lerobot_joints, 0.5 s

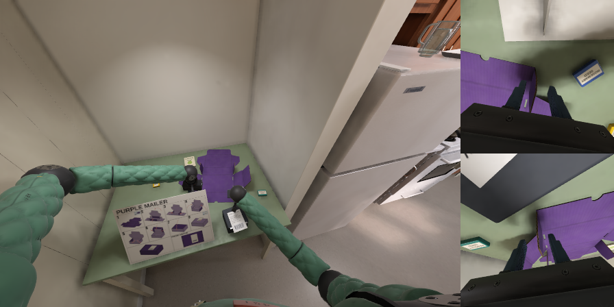R joints 10 18 -37 103 -3 -75 44, 707 -89 65, 56 -3 -83, 6 100 0, 44. L joints 68 38 -106 93 68 -62 60, 724 173 65, 1 0 -100, 6 100 0, 44. Torso joints 928. Base. Head -5 41. Camera 148 -5 915, 74 -6 -67, -8 -100 0
{"right_j1.pos": 10.3, "right_j2.pos": 18.2, "right_j3.pos": -37.1, "right_j4.pos": 103.3, "right_j5.pos": -2.6, "right_j6.pos": -74.7, "right_j7.pos": 44.4, "right_grip.pos": 40, "left_j1.pos": 68.3, "left_j2.pos": 37.7, "left_j3.pos": -106.3, "left_j4.pos": 93.0, "left_j5.pos": 67.8, "left_j6.pos": -62.1, "left_j7.pos": 60.2, "left_grip.pos": 40, "t1.pos": 928.2, "forward.pos": 0.0, "left.pos": 0.0, "turn_left.pos": 0.0, "pan.pos": -4.6, "tilt.pos": 41.3}

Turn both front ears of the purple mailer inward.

{"right_j1.pos": 10.3, "right_j2.pos": 18.2, "right_j3.pos": -37.1, "right_j4.pos": 103.3, "right_j5.pos": -2.6, "right_j6.pos": -74.9, "right_j7.pos": 44.4, "right_grip.pos": 4, "left_j1.pos": 68.3, "left_j2.pos": 37.7, "left_j3.pos": -106.2, "left_j4.pos": 92.8, "left_j5.pos": 68.0, "left_j6.pos": -62.0, "left_j7.pos": 59.5, "left_grip.pos": 0, "t1.pos": 928.1, "forward.pos": 0.0, "left.pos": 0.0, "turn_left.pos": 0.0, "pan.pos": -4.5, "tilt.pos": 41.3}
